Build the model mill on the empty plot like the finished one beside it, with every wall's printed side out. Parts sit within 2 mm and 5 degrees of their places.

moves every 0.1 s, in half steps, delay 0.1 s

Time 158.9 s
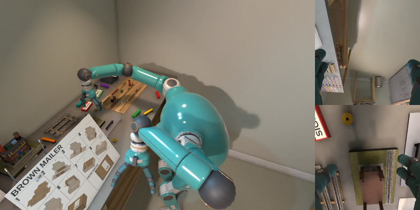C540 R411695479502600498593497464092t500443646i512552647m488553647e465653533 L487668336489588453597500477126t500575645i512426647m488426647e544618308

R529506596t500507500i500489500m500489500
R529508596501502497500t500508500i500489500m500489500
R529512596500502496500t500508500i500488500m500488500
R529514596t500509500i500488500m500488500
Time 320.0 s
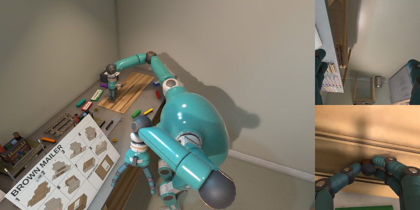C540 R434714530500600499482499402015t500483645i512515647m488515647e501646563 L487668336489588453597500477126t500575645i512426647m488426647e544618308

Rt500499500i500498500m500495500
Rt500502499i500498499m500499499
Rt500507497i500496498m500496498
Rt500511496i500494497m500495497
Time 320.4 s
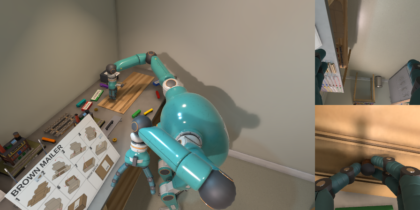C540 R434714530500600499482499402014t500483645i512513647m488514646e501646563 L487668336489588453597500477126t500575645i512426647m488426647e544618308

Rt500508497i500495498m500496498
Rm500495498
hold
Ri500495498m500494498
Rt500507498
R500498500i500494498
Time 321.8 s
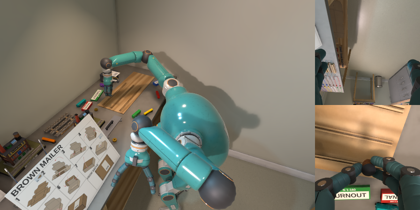C540 R427695513501600499488499401012t500485645i512513646m488514646e489642555 L487668336489588453597500477126t500575645i512426647m488426647e544619308

R456458394498484501500t500509496m500492497
R458460397498482501500
R456460394498482501500e435482422
R455460392498482501500
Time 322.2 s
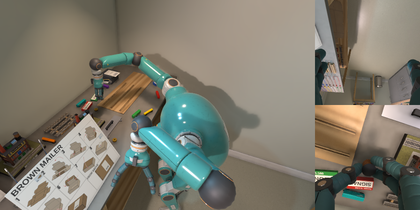C540 R418686489500600498501498400011t500485645i512513646m488514646e474639540 L487668336489587453597500477126t500575645i512426647m488426647e544618308

R459462399498484501500
R462468404498484501500
R466478416498486501500
R471490429500488500500
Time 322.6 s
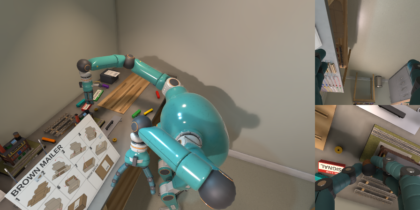C540 R409680468501600497513497401011t500485645i512513646m488514646e463637520 L487668336489588453597500477126t500575645i512426647m488426647e544618308

R480506452
R489518472
R494516490498500501500
hold
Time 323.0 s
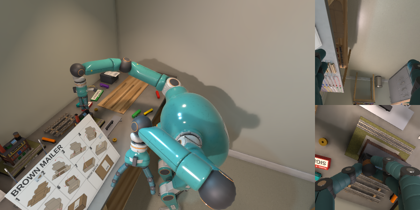C540 R407682461501600497515497401011t500485645i512513646m488514646e460638513 L487668336489588453597500477126t500575645i512426647m488426647e544618308

hold
hold
R501510502498494501500
R499518503497490502500
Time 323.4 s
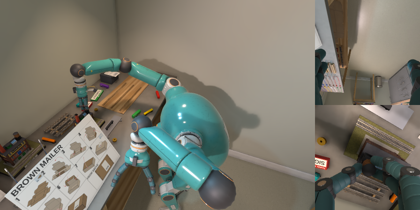C540 R407683461500600496517496402011t500485645i512513646m488514646e460639514 L487668335489588453597500477126t500575645i512426647m488426647e544618308

R499514503498492501500
R498506501
hold
hold
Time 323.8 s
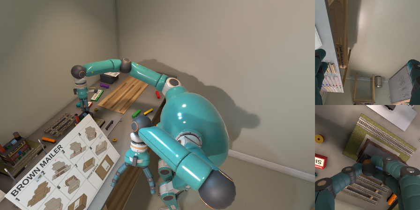C540 R406684461500600495521496402011t500485645i512513646m488514646e460640515 L487668336489588453597500477126t500575645i512426647m488426647e544618308

hold
Rt500506498i500494498m500494498
Rt500502499i500498499m500498499
Rt500499500i500501500m500501500
Rt500498500i500502500m500502500
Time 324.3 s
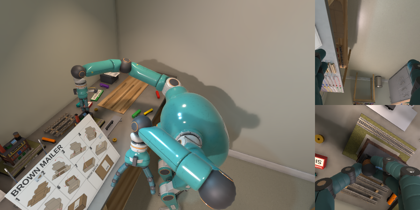C540 R406684461500600495521496402013t500484645i512514646m488514646e460640515 L487668336489588453597500477126t500575645i512426647m488426647e544618308

Rt500497500i500504500m500503500
Rt500496500i500505500m500504500
Rt500495500i500506500m500506500
Rt500497500m500504500
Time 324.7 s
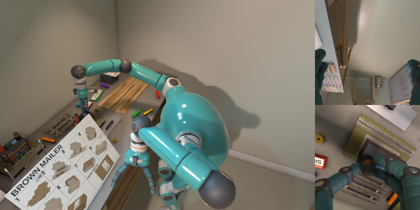C540 R406684461500600496521496402022t500480645i512518647m488518647e460640515 L487668336489588453597500477126t500575645i512426647m488426647e544618308

hold
hold
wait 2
R500486500t500500501
R500472500
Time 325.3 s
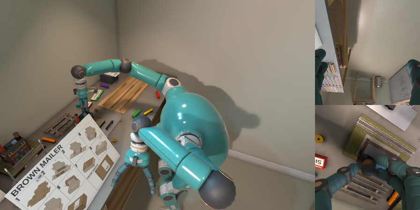C540 R406684461500600496521496402026t500478645i512521647m488521647e460639515 L487668336489588453597500477126t500575645i512426647m488426647e544618308

R500466500
R501466502500496500500t500496500i500504500m500505500
R503466505500482500500t500491500i500509500m500509500
R503468510503462501500t500497500i500503500m500503500
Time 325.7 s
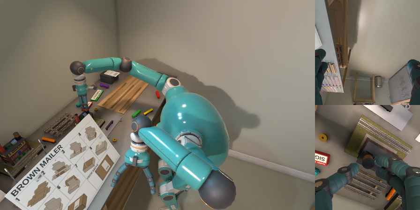C540 R406677462500600495523495403029t500476646i512523647m488523647e461636513 L487668336489588453597500477126t500575645i512426647m488426647e544618308

R504470516503438501500t500491500i500509500m500509500
R506470519503416501500t500497500i500503500m500503500
R507472521504408503500t500489500i500511500m500511500e508484507
R507474521504410503500t500487500i500513500m500513500e514472508
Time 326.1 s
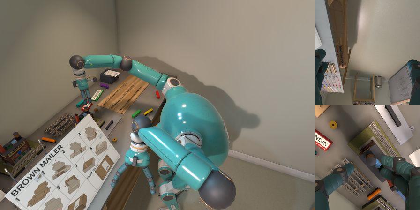C540 R407670465501600498568498427044t500469646i512530647m488530647e462633514 L487668336489588453597500477126t500575645i512426647m488426647e544618308

R508476523503428501500
R507478521501448502500
R503486514501470502500e509486508
Re505490502
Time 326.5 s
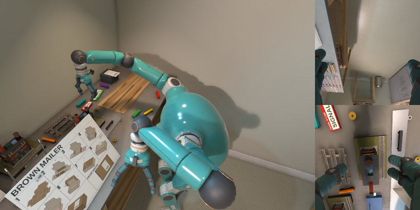C540 R409665470500600499595500467068t500457646i512542647m488542647e464629516 L487668336489588453597500477126t500575645i512426647m488426647e544618308

hold
hold
hold
hold
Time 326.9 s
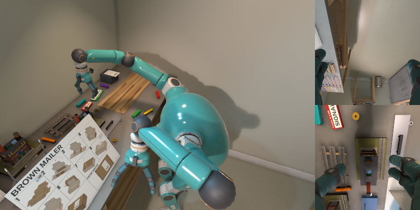C540 R409665470500600500595500469069t500456646i512542647m488542647e465629516 L487668336489588453597500477126t500575645i512426647m488426647e544619308

hold
hold
hold
hold
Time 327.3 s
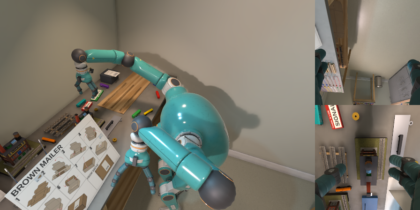C540 R409665470500600500595500469069t500456646i512542647m488542647e465629516 L487668336489588453597500477126t500575645i512426647m488426647e544619308

hold
